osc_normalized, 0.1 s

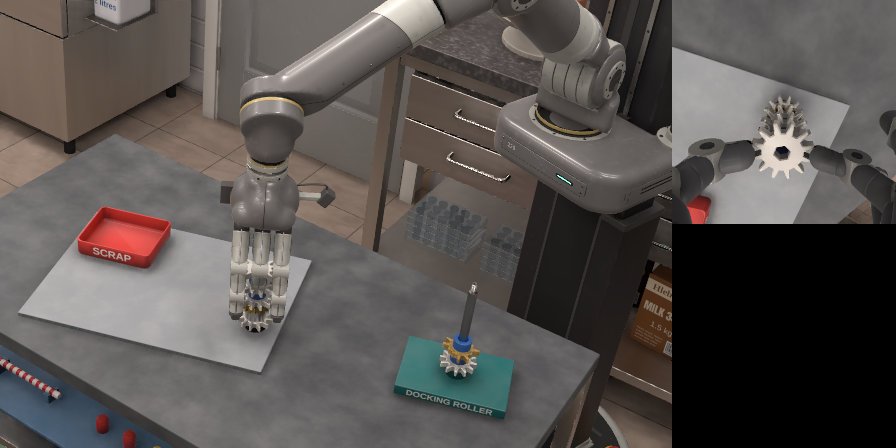R 710 -37 125, 1 0 -100, 61 79 0, 46, tips 0 -37 160, 30 95 176, 0 32 161, -30 94 176. Camera 1533 1015 1154, -56 -60 -57, -78 62 10

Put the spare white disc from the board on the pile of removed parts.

[0.000, 0.000, 0.013, 0.000, 0.000, 0.000, 0.59, 0.000, -0.019, 0.013, 0.000, 0.000, 0.000, 0.000, 0.025, 0.013, 0.000, 0.000, 0.000]
